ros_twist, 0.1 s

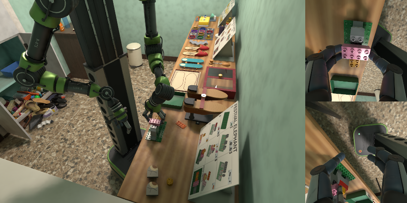R 191 -179 93, 0 0 -100, -100 0 0, 54, tips 0 -36 145, 12 35 146, -12 35 147. L 294 -31 100, 2 1 -100, -89 -45 -2, 57, tips 0 36 145, 12 -38 146, -12 -38 147. Base. Camera 803 -517 869, -54 52 -66, 74 67 -8

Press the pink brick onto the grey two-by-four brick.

right_twist: {linear: {x: 0.004, y: -0.003, z: -0.001}, angular: {x: 0.00, y: 0.00, z: 0.00}}
right_gripper: {position: 0.054}
right_thumb: {thumb_x: 0.000, thumb_y: 0.000, thumb_z: 0.000}
right_index: {index_x: 0.000, index_y: 0.000, index_z: 0.000}
right_middle: {middle_x: 0.000, middle_y: 0.000, middle_z: 0.000}
left_twist: {linear: {x: 0.002, y: -0.002, z: -0.015}, angular: {x: 0.00, y: 0.00, z: 0.00}}
left_gripper: {position: 0.042}
left_thumb: {thumb_x: 0.000, thumb_y: 0.000, thumb_z: 0.000}
left_index: {index_x: 0.000, index_y: 0.000, index_z: 0.000}
left_middle: {middle_x: 0.000, middle_y: 0.000, middle_z: 0.000}
cmd_vel: {linear: {x: 0.000, y: 0.000}, angular: {z: 0.00}}
